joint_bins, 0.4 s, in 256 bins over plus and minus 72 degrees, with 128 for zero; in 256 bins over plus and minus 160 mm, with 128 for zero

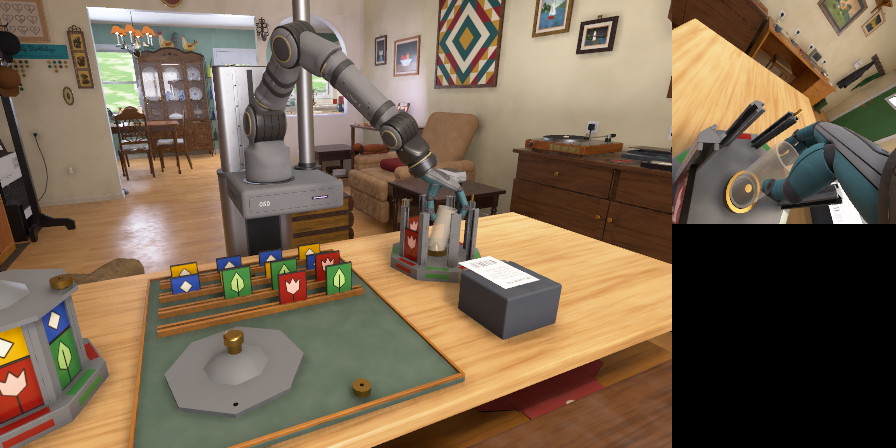R joints -7 40 26 97 14 15 -46, 492 292 113, 0 0 -100, 56 83 0, 35, tips 13 17 104, 18 66 105, 3 64 105. Torso joints 582. Base. Camera 1179 -257 381, -88 36 -32, 39 92 -2

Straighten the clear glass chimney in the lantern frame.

134 128 133 131 129 125 124 65 128 129 128 128 128 128 128 129 128 128 128 128 128
